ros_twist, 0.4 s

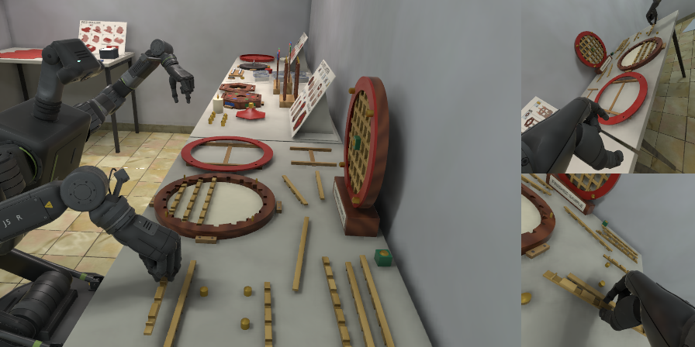R 559 -439 51, 6 0 -100, 100 -2 6, 0, tips 15 36 124, 16 58 126, 7 44 68, -10 40 60, -21 40 55. L 401 477 154, 13 -12 -98, -75 64 -17, 41, tips 15 -8 124, 15 -85 126, 6 -44 74, -10 -40 66, -21 -39 60. Base. Camera 745 -1026 547, -1 91 -42, 100 3 4

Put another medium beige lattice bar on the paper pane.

right_twist: {linear: {x: 0.066, y: 0.207, z: 0.062}, angular: {x: 0.00, y: 0.00, z: 0.00}}
right_gripper: {position: 0.000}
right_thumb: {thumb_x: 0.000, thumb_y: 0.000, thumb_z: 0.000}
right_index: {index_x: 0.000, index_y: 0.000, index_z: 0.000}
right_middle: {middle_x: 0.000, middle_y: 0.000, middle_z: -0.006}
right_ring: {ring_x: 0.000, ring_y: 0.003, ring_z: -0.006}
right_little: {little_x: -0.003, little_y: 0.002, little_z: -0.007}
left_twist: {linear: {x: 0.000, y: 0.000, z: 0.000}, angular: {x: 0.00, y: 0.00, z: 0.00}}
left_gripper: {position: 0.041}
left_thumb: {thumb_x: 0.000, thumb_y: 0.000, thumb_z: 0.000}
left_index: {index_x: 0.000, index_y: 0.000, index_z: 0.000}
left_middle: {middle_x: 0.000, middle_y: 0.000, middle_z: 0.000}
left_ring: {ring_x: 0.000, ring_y: 0.000, ring_z: 0.000}
left_little: {little_x: 0.000, little_y: 0.000, little_z: 0.000}
cmd_vel: {linear: {x: 0.000, y: 0.000}, angular: {z: 0.000}}
